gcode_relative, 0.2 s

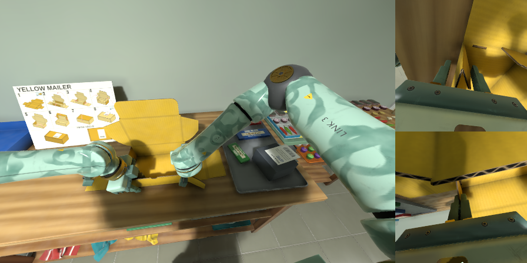R 536 -48 56, 69 -5 -72, 8 100 0, 2. L 457 151 30, 12 -22 -97, 99 -9 14, 46. Base. Head -13 42. Camera 173 -19 515, 72 -16 -68, -22 -98 0

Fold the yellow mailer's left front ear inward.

T1 G91 G1 X0.0 Y0.0 Z0.0 A0.0 B0.0 C0.0 S0.1
T2 G91 G1 X7.3 Y9.6 Z0.5 A0.3 B-0.1 C0.3 S53.2
